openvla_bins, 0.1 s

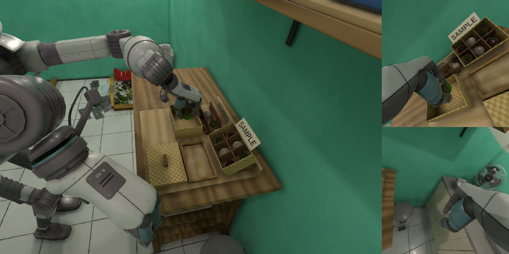R -99 172 361, -6 74 67, 89 35 -30, 4, tips 21 40 153, 24 76 154, 9 54 93. L -17 -53 845, -10 62 78, -95 18 -27, 16, tips 21 -33 154, 23 -84 155, 9 -55 83. Base. Camera 649, 6 -74 -67

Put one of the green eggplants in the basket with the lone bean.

128 128 128 128 128 128 9 128 128 128 128 128 128 128 128 128 125 120 137 129 111 113 1 128 128 128 128 128 128 128 128 128 128 128 128
